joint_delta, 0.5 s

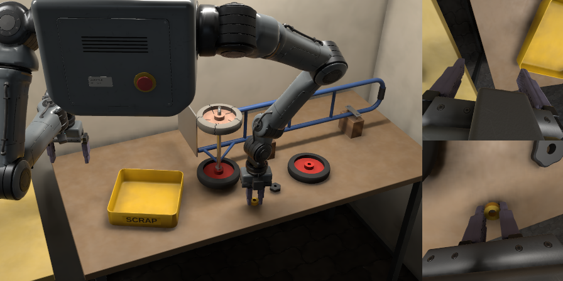R joints 49 52 -121 91 -25 -25 -65, 246 -336 29, 0 0 -100, 11 -99 0, 26. L joints -38 5 -6 132 7 -94 0, 217 236 216, 0 0 -100, 0 -100 0, 94. Torso joints 594. Base. Camera -1124 -209 1242, 81 1 -58, 1 -100 0

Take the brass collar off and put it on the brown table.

R483480502466511511501531 L500499501500500500499500 B500500500
